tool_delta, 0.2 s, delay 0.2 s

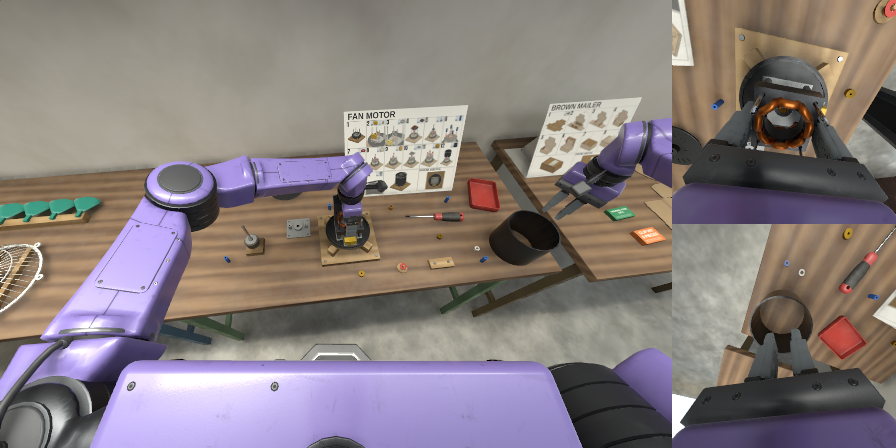R 568 494 359, 1 100 0, -66 1 75, 22. L 38 605 396, 0 100 0, 12 0 -99, 77. Base. Head 0 57. Camera 715, 0 84 54, 100 0 0

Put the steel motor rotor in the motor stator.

R501499499 L500501500500500500509 E500499
